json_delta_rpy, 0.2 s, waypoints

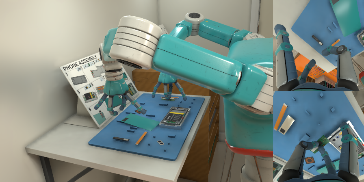R 395 -114 66, 0 0 -100, 3 100 0, 3, tips 0 -9 121, 76 0 122, 0 8 121, -75 0 122. L 481 206 126, -1 0 -100, -2 -100 0, 26, tips 0 20 111, 94 0 110, 0 -20 111, -96 0 109. Base. Camera 83 892 480, 40 -85 -33, -91 -39 -9

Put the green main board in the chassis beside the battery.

{"right": {"position": {"x": -32.0, "y": 32.6, "z": 0.3}, "rotation": {"roll": 0.1, "pitch": 0.3, "yaw": -0.6}, "grip": 0.00, "thumb": {"thumb_x": 0.0, "thumb_y": 3.1, "thumb_z": -1.6}, "index": {"index_x": -0.1, "index_y": 0.0, "index_z": 0.1}, "middle": {"middle_x": 0.0, "middle_y": -3.6, "middle_z": -1.9}, "ring": {"ring_x": -0.7, "ring_y": 0.0, "ring_z": 0.1}}, "left": {"position": {"x": 0.2, "y": 0.2, "z": 0.0}, "rotation": {"roll": 0.1, "pitch": -0.1, "yaw": -0.1}, "thumb": {"thumb_x": 0.0, "thumb_y": -0.1, "thumb_z": 0.0}, "index": {"index_x": 2.0, "index_y": 0.0, "index_z": -1.9}, "middle": {"middle_x": 0.0, "middle_y": -0.1, "middle_z": -0.1}, "ring": {"ring_x": 0.7, "ring_y": 0.0, "ring_z": 0.3}}}
